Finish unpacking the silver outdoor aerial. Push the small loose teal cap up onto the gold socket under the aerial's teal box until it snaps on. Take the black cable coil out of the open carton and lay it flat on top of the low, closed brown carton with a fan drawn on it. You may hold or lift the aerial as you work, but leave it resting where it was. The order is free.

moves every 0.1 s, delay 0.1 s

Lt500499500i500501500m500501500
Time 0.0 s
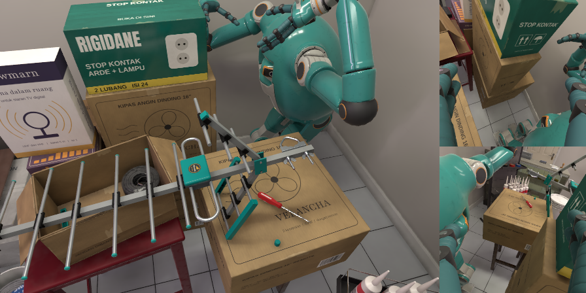C547 R505623537546527416419475447126t500425646i512574647m488574647e487678606 L538594463424557532520473594126t500575645i512426647m488426647e597621403

L493502496500501499500t500491500i500509500m500509500
L482504491501502499500t500488500i500512500m500512500
L470508483503503499500t500489500i500511500m500511500
L463513476504504499500t500492500i500511500m500511500
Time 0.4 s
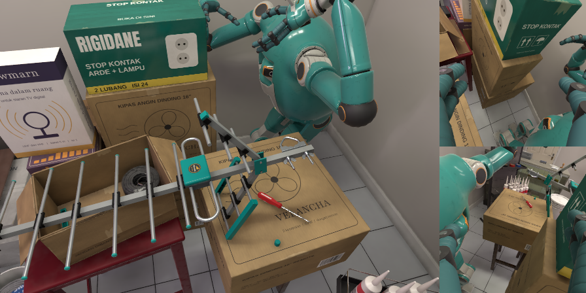C547 R505623537546527416419475447126t500425646i512574647m488574647e487678606 L533595460426558534521472594112t500565646i512436647m488436647e596622402

L463518470505504501500t500493500i500511500m500511500
L467522466506503504500t500494500i500511500m500511500
L474527462506501506500t500494500i500511500m500511500
L482529460506498508500t500494500i500511500m500511500
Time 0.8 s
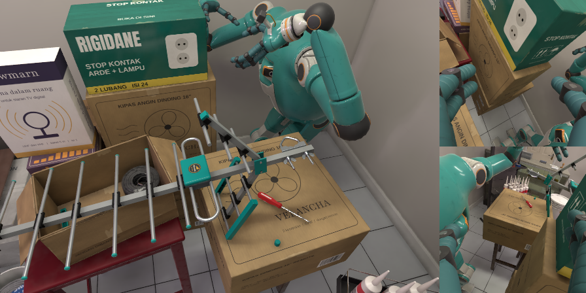C547 R505623537546527416419475447126t500425646i512574647m488574647e487678606 L518604447426553543527465590091t500556646i512449647m488449647e595633400

L491530459505495508500t500493500i500511500m500511500e507555502
L500529458503492508500t500492500i500510500m500510500e511552507
L509527458501489506500t500491500i500505500m500505500
L517524458498487504500t500491500i500504500m500504500
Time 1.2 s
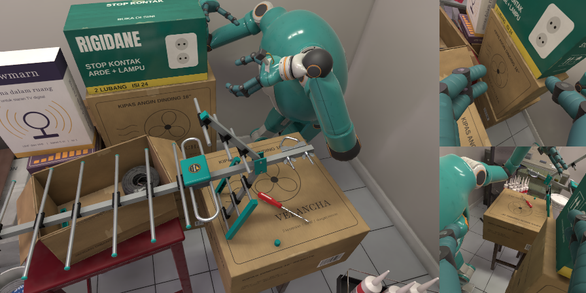C547 R505622537546527416419475447126t500425646i512574647m488574647e486678606 L515616428417540539524462589070t500548646i512461647m488461647e597656401

L522521458495486500500t500491500
L524515458493485497500t500499499i500504499m500504499
L524511460491486494500t500488498i500512498m500512498
L522507464490488491500t500496500i500503500m500503500
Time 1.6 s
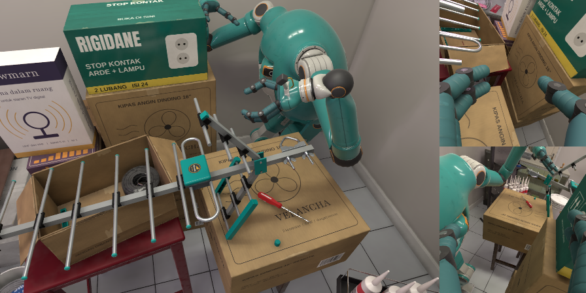C547 R505623537546527416419475447126t500425646i512574647m488574647e487678606 L525625409412543518504469595058t500540646i512465646m488465646e604668405

L519504466490489489500t500485498i500507499m500507499
L516502468490490487500t500502501i500494501m500494501e519474497
L513502469490491486500e520467497
L509501471491493485500t500507501e518466498
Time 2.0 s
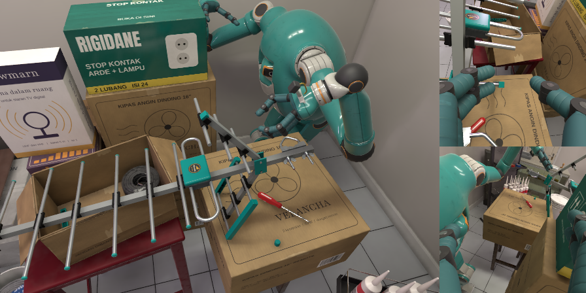C547 R505623537546527416419475447126t500425646i512574647m488574647e487678606 L533627394419559497485485598046t500532645i512469646m488469646e611661405

L507502475493495484500e515463499
L505504481495497483500e509463499
L504507485496498483500e501467499
L503507487497499483500e497469499
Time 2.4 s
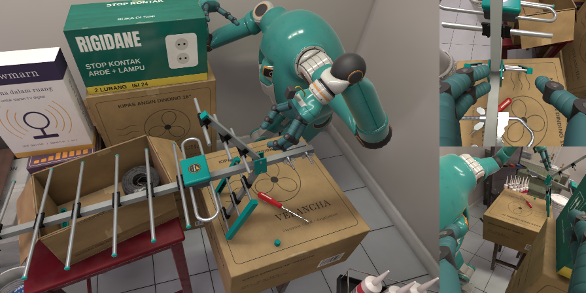C547 R505623537546527416419475447126t500425646i512574647m488574647e487678606 L537629384437576486477499597055t500537646i512465647m488465647e617646404

L503506490498499485500e498474500
L502504492499499488500e496479500
L501502495499499493500e497487500
hold
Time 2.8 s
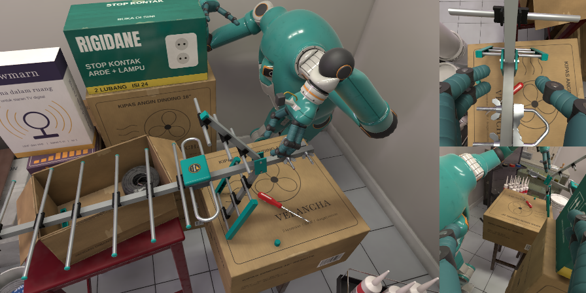C547 R505623537546527416419475447126t500425646i512574647m488574647e487678606 L538631379454587483477506597055t500537646i512465647m488465647e616634404

L500501500500500499500
hold
L500500500t500499500i500501500m500501500
L497506498t500496499i500503499m500503499
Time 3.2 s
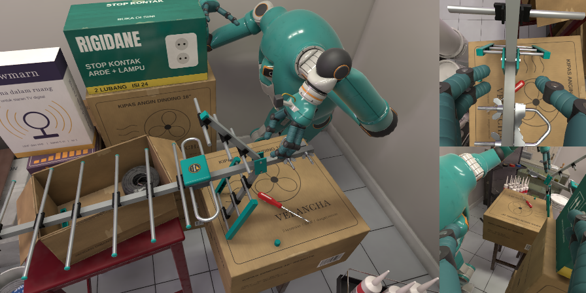C547 R505623537546527416419475447126t500425646i512574647m488574647e487678606 L538632379455588483477507597055t500537646i512465647m488465647e616633404

L492515496t500485497i500511498m500511498
L489522494t500494499i500505499m500505499
L487525494t500484496i500513498m500513498
L487524494t500506501i500497501m500497501
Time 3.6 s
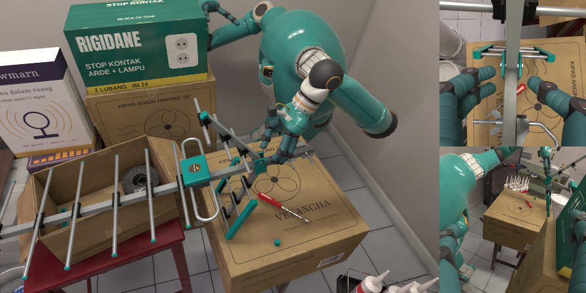C547 R505623537546527416419475447126t500425646i512574647m488574647e487678606 L535639377455588483477507597038t500527644i512472645m488472645e616634404

L489522495
L493515496
L497506498t500504501
hold
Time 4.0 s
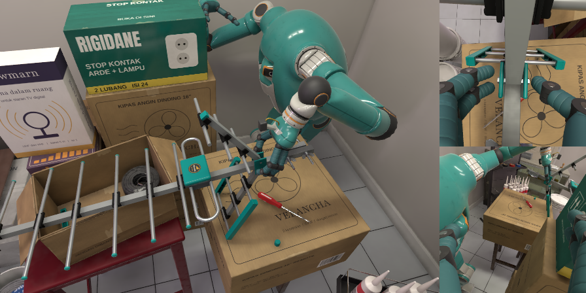C547 R505623537546527416419475447126t500425646i512574647m488574647e487678606 L531647375455588483477507597046t500532645i512470646m488470646e617636404

Li500499500m500499500
Li500501500m500501500
L501500500t500495500i500504500m500504500
L502500501
L502499501t500495500i500505500m500505500
Lt500495500i500504500m500504500
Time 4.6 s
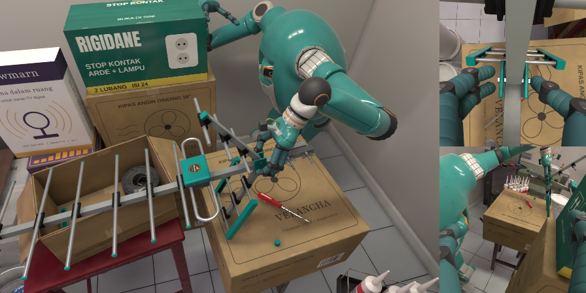C547 R505623537546527416419475447126t500425646i512574647m488574647e487678606 L531647376455588483477507597041t500529645i512472646m488472646e617637404

L500500500t500495500i500504500m500504500
Lt500495500i500504500m500504500
Lt500495500i500504500m500504500
Lt500496500i500504500m500504500
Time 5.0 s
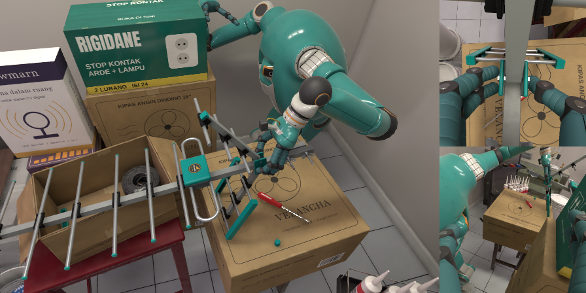C547 R505623537546527416419475447126t500425646i512574647m488574647e487678606 L531647376455588483477507597030t500524645i512476646m488476646e617637404

Lt500496500i500504500m500504500
Lt500498500i500504500m500504500
L500495502500499499500i500501500m500501500
L499488506500499498500t500486495i500509497m500509497
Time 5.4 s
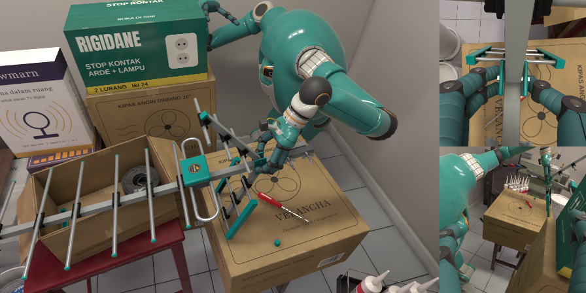C547 R505623537546527416419475447126t500425646i512574647m488574647e487678606 L531647376455588483476507597024t500521646i512480647m488480647e617637404

L498487517500497498500t500475488i500518493m500518493
L499491530500494499500t500470484i500524490m500524490
L501495538500492500500
L501497539501492500500i500525490m500525490
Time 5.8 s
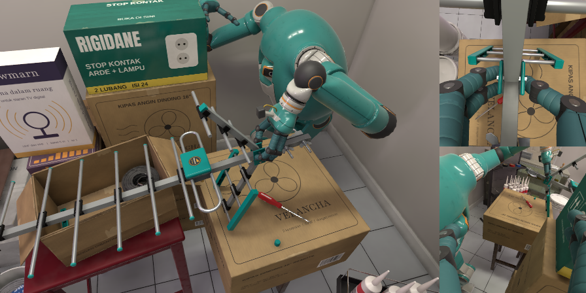C547 R505623537546527416419475447126t500425646i512574647m488574647e487678606 L531643385458589480470507595020t500517645i512480646m488480646e616634404

L499498539501493500500
L498499540500493500500t500472485m500525489e496491500
L496500540500492500500e494489499
L495500538500492500500e490485499
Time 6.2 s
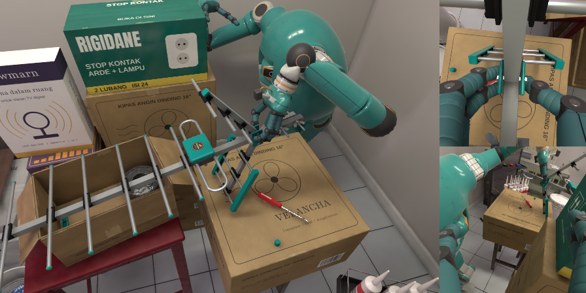C547 R505623537546527416419475447126t500425646i512574647m488574647e487678606 L530642402460588475459507591020t500518645i512481646m488480646e615632404

L494500536500493500500e487484499
L494502536500493500500
L494504533500494501500
L494506529500494502500
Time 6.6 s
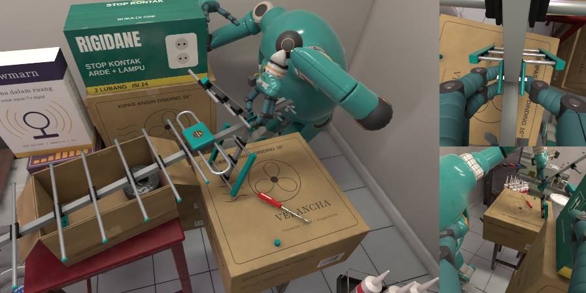C547 R505623537546527416419475447126t500425646i512574647m488574647e486678606 L527643418463588470450508586020t500518644i512481646m488480646e609626403

L497509520500496502500
L499511511499498502500
L501510504
hold
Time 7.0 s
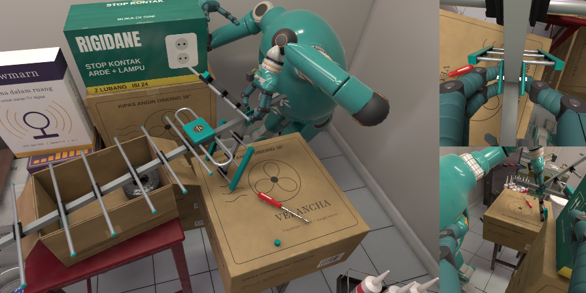C547 R506623538546527416419475447126t500425646i512574647m488574647e486678606 L526646426461586467445507583020t500517644i512481646m488480646e605622403

hold
hold
hold
L498505498
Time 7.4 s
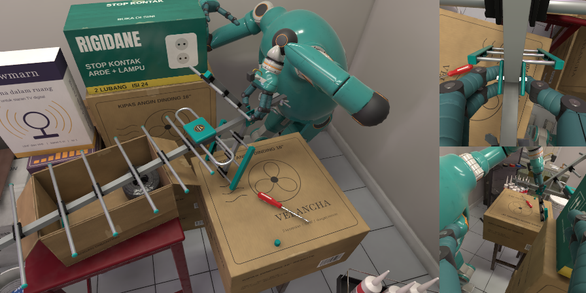C547 R506623538546527416419475447126t500425646i512574647m488574647e487678606 L527646426461586467445507583020t500517644i512481646m488481646e605622403

L497503497
L497501497
L498499498
hold
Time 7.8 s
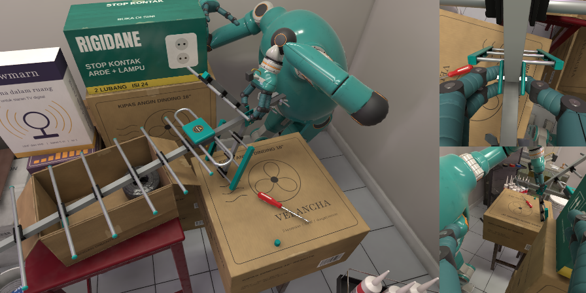C547 R505623537546527416419475447126t500425646i512574647m488574647e486678606 L526645426462586467445507583020t500517644i512481646m488481646e604622404

hold
hold
Rt500508500i500492500m500492500 Lt500485494i500513495m500513495
Rt500512500i500488500m500488500 Lt500499500i500501500m500501500
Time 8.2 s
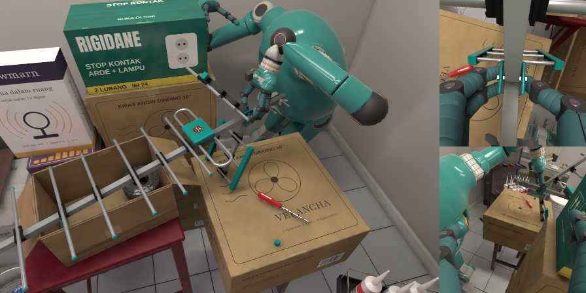C547 R505623537546527416419475447126t500425646i512573647m488573647e486678606 L525645425462586467445507583020t500517644i512481646m488481646e604622404

Rt500511500i500489500m500489500 Lt500501500i500499500m500499500
Rt500509499i500490499m500490499 Lt500502500i500497500m500498500
Rt500507500i500489500m500489500 L500502499t500503500i500496500m500497500
Rt500506500i500489500m500489500 Lt500508500i500492500m500492500
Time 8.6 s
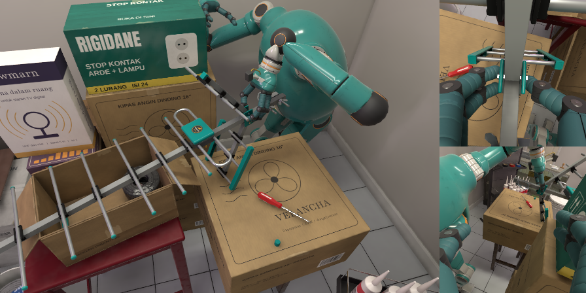C547 R505623537546527416419475447102t500440646i512558647m488558647e486678606 L526645425462587468445507583026t500521645i512478647m488478646e604622404

Rt500506500i500488500m500488500 Lt500509500
Rt500507500i500489500m500489500 Lm500495500
Rt500507500i500489500m500489500
Rt500508500i500489500m500489500
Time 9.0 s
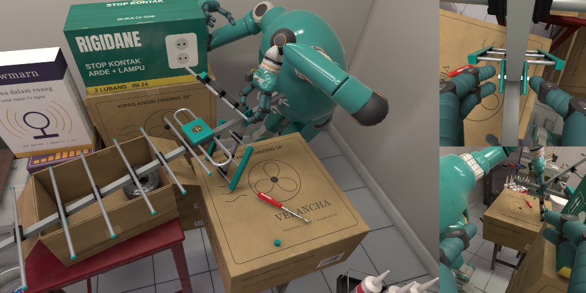C547 R505623537546527416419475447080t500447646i512544647m488544647e486678606 L525646425462587468445507583041t500529645i512471647m488471647e604622404

Rt500509500i500495500m500495500
Rt500509500i500495500m500495500
Rt500509500
Rt500499500i500499500m500499500
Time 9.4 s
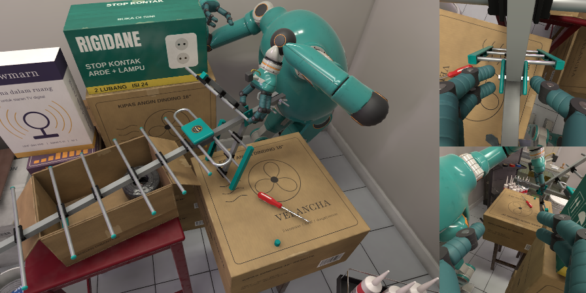C547 R505623537546527416419475447062t500458646i512536647m488536647e486678606 L525646425462587468445507583042t500530645i512471647m488471647e604622404

Rt500507499i500492499m500492499
Rt500504500i500499500m500499500
Rt500509499i500494499m500494499
Rt500502500i500502500m500502500
